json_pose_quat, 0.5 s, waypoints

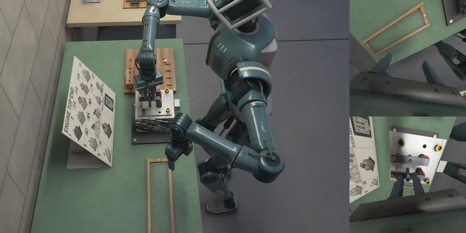R 405 72 196, 0 0 -100, -94 -35 0, 23. L 300 395 212, 0 -1 -100, -66 -75 1, 82. Base. Camera 367 1119 1382, -4 -62 -79, -100 6 1
{"right": {"position": [0.405, 0.072, 0.196], "rotation": [0.001, 0.820, -0.572, 0.001], "gripper": 0.023}, "left": {"position": [0.300, 0.395, 0.212], "rotation": [0.004, 0.936, -0.351, 0.002], "gripper": 0.082}, "base": [0.000, 0.000, 0.000]}

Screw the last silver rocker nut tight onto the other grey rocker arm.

{"right": {"position": [0.394, 0.017, 0.219], "rotation": [0.000, 0.914, -0.407, 0.002]}, "left": {"position": [0.300, 0.395, 0.211]}}
